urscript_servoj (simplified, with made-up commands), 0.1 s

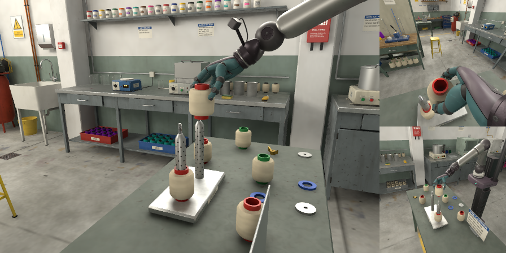R joints -42 33 -33 91 33 11 36, 682 202 334, 33 51 -80, 85 -53 1, 65, tips 15 6 125, 25 87 126, 6 87 125, -10 42 56, -22 42 51. Torso joints 810. Base. Camera 399 922 456, 40 -88 -28, -91 -41 -1
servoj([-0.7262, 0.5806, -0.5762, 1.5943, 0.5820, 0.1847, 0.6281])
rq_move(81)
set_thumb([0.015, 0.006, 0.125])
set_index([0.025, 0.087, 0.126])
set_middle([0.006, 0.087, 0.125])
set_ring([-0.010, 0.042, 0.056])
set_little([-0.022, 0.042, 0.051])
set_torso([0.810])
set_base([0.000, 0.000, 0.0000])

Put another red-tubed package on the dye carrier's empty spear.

servoj([-0.5913, 0.5912, -0.5499, 1.5133, 0.5889, 0.2495, 0.5869])
rq_move(121)
set_thumb([0.016, 0.029, 0.123])
set_index([0.024, 0.076, 0.126])
set_middle([0.006, 0.075, 0.124])
set_little([-0.021, 0.041, 0.052])
